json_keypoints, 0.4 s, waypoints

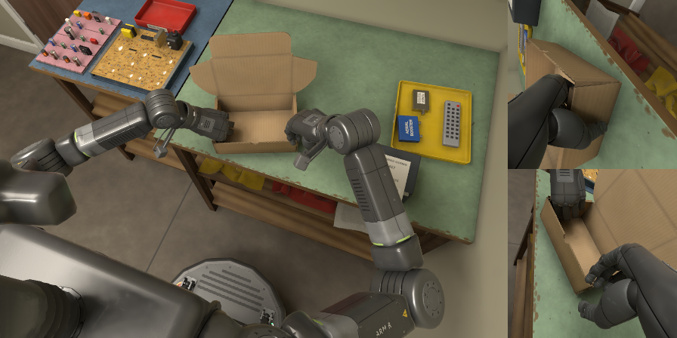R 475 -140 907, 2 3 -100, 53 85 4, 26, tips 15 26 124, 21 68 125, 4 68 125, -13 68 122, -28 70 109. L 505 110 807, 51 18 -84, -2 98 20, 2, tips 21 -39 124, 22 -60 127, 5 -54 121, -12 -58 121, -19 -34 77. Base. Camera 83 -226 1621, 38 22 -90, 35 -93 -7
{"right": {"points": [472.1, -143.7, 1027.4, 462.6, -159.8, 906.7, 487.2, -120.8, 908.3], "thumb": [14.7, 26.5, 124.3], "index": [20.8, 67.5, 125.3], "middle": [3.9, 67.6, 125.3], "ring": [-12.8, 67.8, 121.6], "little": [-27.8, 69.6, 109.3]}, "left": {"points": [443.9, 88.3, 908.6, 504.3, 121.2, 809.6, 504.8, 99.2, 805.1], "thumb": [21.4, -39.3, 124.3], "index": [21.8, -59.9, 126.8], "middle": [5.2, -53.6, 120.6], "ring": [-12.3, -57.6, 121.5], "little": [-18.6, -33.6, 76.8]}, "base": [0.0, 0.0, 0.000]}

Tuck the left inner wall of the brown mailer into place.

{"right": {"points": [474.5, -146.7, 1025.8, 464.7, -162.4, 905.0, 489.2, -123.5, 906.7], "thumb": [14.8, 26.2, 124.3], "index": [20.8, 67.7, 125.3], "middle": [4.0, 67.8, 125.4], "ring": [-12.7, 68.0, 121.6], "little": [-27.8, 69.1, 109.4]}, "left": {"points": [446.4, 86.4, 905.8, 506.1, 118.6, 806.3, 506.6, 99.0, 802.2], "thumb": [20.4, -62.4, 114.4], "index": [20.6, -50.8, 124.0], "middle": [5.1, -43.9, 114.7], "little": [-17.5, -32.4, 78.0]}, "base": [55.6, -51.9, 0.150]}
